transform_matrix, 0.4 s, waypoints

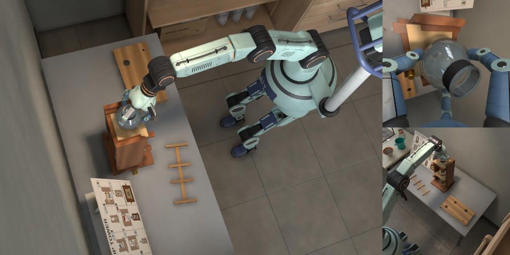R 734 77 433, 43 13 -89, 83 -45 33, 82, tips 0 -50 146, 42 23 146, -42 24 146. Base. Camera 916 597 1945, -23 -26 -94, -93 33 14
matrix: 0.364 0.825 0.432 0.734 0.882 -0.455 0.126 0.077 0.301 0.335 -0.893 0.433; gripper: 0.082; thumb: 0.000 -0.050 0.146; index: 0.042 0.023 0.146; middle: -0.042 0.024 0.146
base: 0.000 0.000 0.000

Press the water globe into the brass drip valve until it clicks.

matrix: 0.364 0.825 0.432 0.734 0.882 -0.455 0.127 0.076 0.301 0.335 -0.893 0.428; gripper: 0.083; thumb: 0.000 -0.053 0.146; index: 0.044 0.024 0.146; middle: -0.044 0.025 0.146
